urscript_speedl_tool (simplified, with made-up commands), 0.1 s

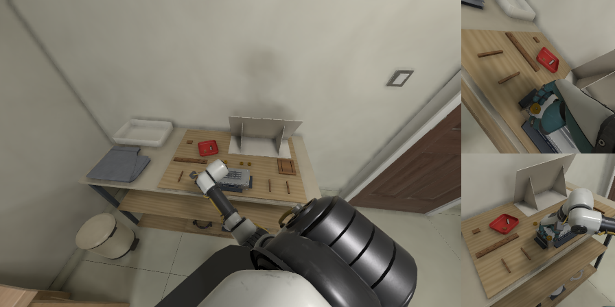R -89 682 482, 1 100 -1, -23 1 97, 31, tips 15 24 124, 24 69 125, 6 70 125, -10 41 63, -22 40 58. Base. Head -39 45. Camera 760, 0 71 70, 100 0 0

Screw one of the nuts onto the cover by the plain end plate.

speedl(in_tool([-0.004, -0.003, -0.001, -0.01, -0.03, -1.90]), a=5)
rq_move(172)
set_thumb([0.000, 0.000, 0.000])
set_index([0.000, 0.000, 0.000])
set_middle([0.000, 0.000, 0.000])
set_ring([0.000, 0.000, 0.000])
set_little([0.000, 0.000, 0.000])
set_base([0.000, 0.000, 0.00])
set_head([0.00, 0.00])
